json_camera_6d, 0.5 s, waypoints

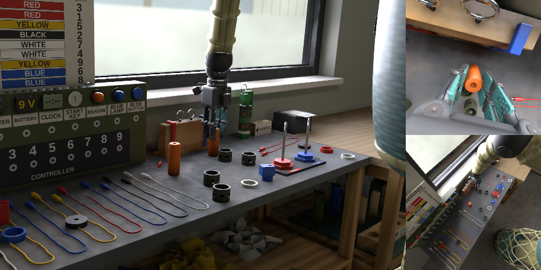R 37 -9 1446, -5 97 25, 73 -14 67, 32. Base. Camera 423, 5 -97 -24
{"arm": {"position": [0.037, -0.009, 1.446], "rotation": [-0.684, -0.216, 0.697, 0.728, -0.141, 0.671], "gripper": 0.032}, "base": [0.000, 0.000, 0.000]}

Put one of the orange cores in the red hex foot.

{"arm": {"position": [0.039, -0.024, 1.442], "rotation": [-0.684, -0.216, 0.697, 0.728, -0.141, 0.671], "gripper": 0.020}, "base": [0.000, 0.000, 0.000]}
